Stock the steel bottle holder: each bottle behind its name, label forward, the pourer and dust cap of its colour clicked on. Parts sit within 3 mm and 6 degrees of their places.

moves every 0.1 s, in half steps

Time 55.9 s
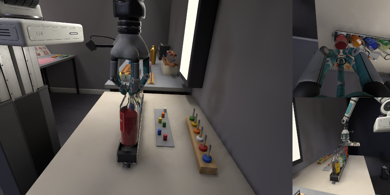C523 R488540358500600499573501568020t500481646i518494647m510514647r489513647l483494647e432396386

hold
R496496500
R496500502502498499500
R495504504502494499500m491484490r511488490
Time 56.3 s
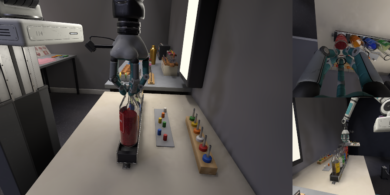C523 R488540358500600500573500569020t500481646i518494647m510514647r489513647l483494647e432396386

R495506504
R496506502
R498506501
R499506498
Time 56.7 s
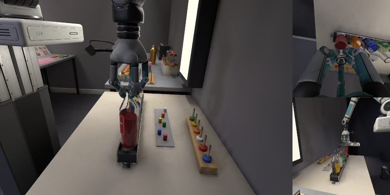C523 R488543359500600500572500570020t500481647i518494647m511514647r490513646l483495646e434397385

R497506499
R497506499
R498506501
R498506501
